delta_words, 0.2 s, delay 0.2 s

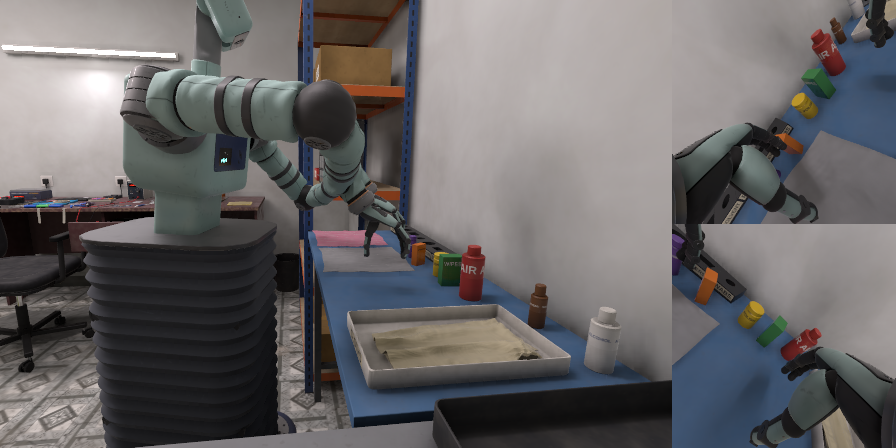R 116 217 779, 3 100 -1, 99 -3 -13, 70, tips 13 -2 104, 18 81 106, 3 81 105. L 146 216 986, 4 100 0, -99 4 14, 70, tips 12 2 105, 18 -81 106, 4 -81 105. Base. Camera 308, 0 19 98, 100 -1 0

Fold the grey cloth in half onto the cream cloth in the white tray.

R near 1 tipaway 0 close 1t500500500i500500500m500500500 L near 1 tipaway 0 close 1t500499500i500500500m500500500 B476521600
